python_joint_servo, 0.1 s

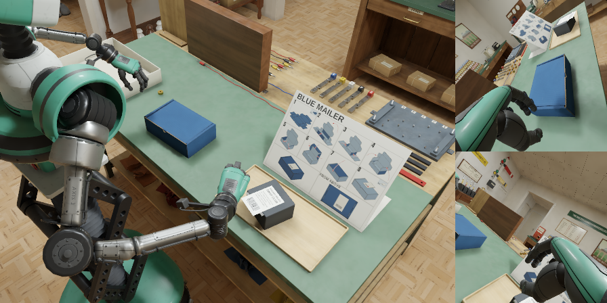R joints -51 24 45 114 127 -51 -85, 282 -412 1011, 57 32 -76, 71 29 65, 30, tips 15 24 124, 24 69 126, 6 69 125, -10 40 66, -21 39 60. L joints 46 75 -68 117 87 -34 -27, 408 189 991, 10 -9 -99, -52 85 -13, 32, tips 15 -23 125, 24 -70 126, 6 -70 125, -10 -40 66, -21 -39 60. Torso joints 399. Base. Camera -267 -876 1847, 53 47 -71, 66 -75 0
right.servo_j([-0.896, 0.417, 0.792, 1.989, 2.216, -0.895, -1.480])
right.gripper.move(0.030)
right.move_thumb(0.015, 0.024, 0.124)
right.move_index(0.024, 0.069, 0.126)
right.move_middle(0.006, 0.069, 0.125)
right.move_ring(-0.010, 0.040, 0.066)
right.move_little(-0.021, 0.039, 0.060)
left.servo_j([0.808, 1.304, -1.191, 2.043, 1.518, -0.588, -0.474])
left.gripper.move(0.032)
left.move_thumb(0.015, -0.023, 0.125)
left.move_index(0.024, -0.070, 0.126)
left.move_middle(0.006, -0.070, 0.125)
left.move_ring(-0.010, -0.040, 0.066)
left.move_little(-0.021, -0.039, 0.060)
torso.move(0.399)
base.move(0.000, 0.000, 0.000)

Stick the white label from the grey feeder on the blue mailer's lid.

right.servo_j([-0.916, 0.321, 0.913, 2.038, 2.000, -0.856, -1.280])
right.move_thumb(0.015, 0.023, 0.125)
right.move_ring(-0.010, 0.041, 0.067)
right.move_little(-0.021, 0.038, 0.060)
left.servo_j([0.851, 1.278, -1.142, 1.891, 1.854, -0.811, -0.903])
left.move_middle(0.006, -0.070, 0.126)
